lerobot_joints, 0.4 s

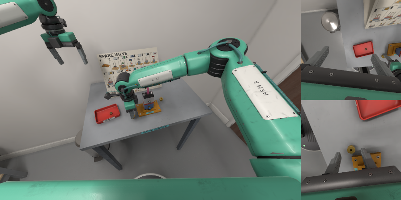R joints 104 3 -108 96 -78 72 -17, 488 105 62, 0 0 -100, 96 29 0, 52. L joints 124 50 -109 83 110 -100 31, 625 378 302, 0 0 -100, 0 -100 0, 110. Torso joints 587. Camera 136 1 529, 69 -1 -72, -1 -100 0
{"right_j1.pos": 103.7, "right_j2.pos": 2.5, "right_j3.pos": -108.1, "right_j4.pos": 96.4, "right_j5.pos": -78.2, "right_j6.pos": 71.7, "right_j7.pos": -17.2, "right_grip.pos": 47, "left_j1.pos": 123.7, "left_j2.pos": 50.2, "left_j3.pos": -109.0, "left_j4.pos": 82.8, "left_j5.pos": 109.9, "left_j6.pos": -100.0, "left_j7.pos": 30.8, "left_grip.pos": 100, "t1.pos": 586.7}

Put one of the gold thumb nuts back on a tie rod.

{"right_j1.pos": 103.2, "right_j2.pos": 2.7, "right_j3.pos": -108.1, "right_j4.pos": 96.4, "right_j5.pos": -78.4, "right_j6.pos": 71.2, "right_j7.pos": -17.3, "right_grip.pos": 47, "left_j1.pos": 123.7, "left_j2.pos": 50.3, "left_j3.pos": -109.0, "left_j4.pos": 82.8, "left_j5.pos": 109.9, "left_j6.pos": -100.0, "left_j7.pos": 30.8, "left_grip.pos": 100, "t1.pos": 586.8}
